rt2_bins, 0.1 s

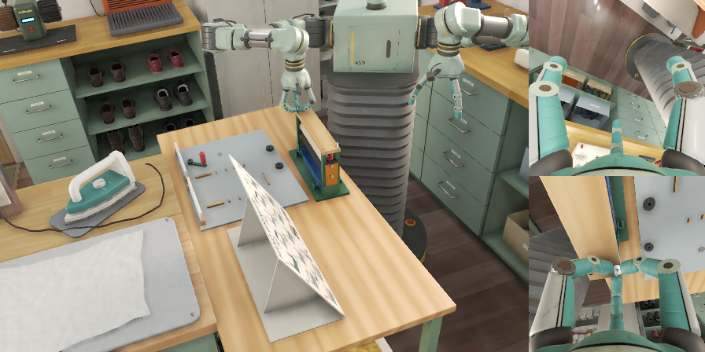R 342 -226 1074, 0 0 -100, -22 -98 0, 12, tips 0 -14 132, 12 7 132, -13 7 132. L 400 210 1154, 0 0 -100, 0 -100 0, 142, tips 0 82 147, 71 -41 147, -71 -41 147. Base. Camera 1751 65 1875, -77 -23 -59, -23 97 -9

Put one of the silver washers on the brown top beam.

0 128 128 128 128 128 128 233 128 126 129 130 129 129 126 129 129 128 128 128 128 128 128 0 128 128 128 128 128 128 128 128 128 128 128 128
